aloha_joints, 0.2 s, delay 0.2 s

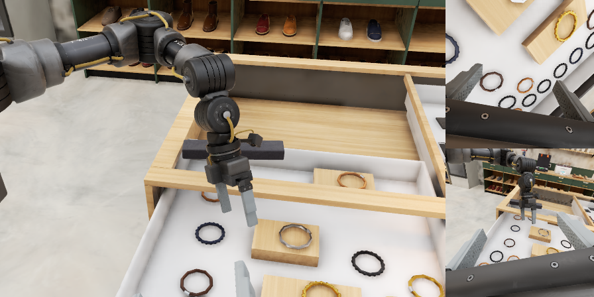R joints 79 40 -63 90 -43 48 -135, 551 -85 390, -19 97 -16, 90 24 36, 110. L joints 89 57 -91 109 -63 -2 -1, 548 297 159, 27 -34 -90, 55 -72 43, 110. Torso joints 720. Camera 643 -382 788, -15 81 -56, 98 18 -1
[1.548, 0.986, -1.587, 1.894, -1.093, -0.027, -0.018, 1.00, 1.372, 0.701, -1.101, 1.578, -0.759, 0.836, -2.356, 1.00, 0.720]

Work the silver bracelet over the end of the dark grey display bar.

[1.744, 0.699, -1.898, 1.772, -1.121, -0.090, 0.083, 1.00, 1.370, 0.702, -1.102, 1.579, -0.757, 0.835, -2.358, 1.00, 0.721]
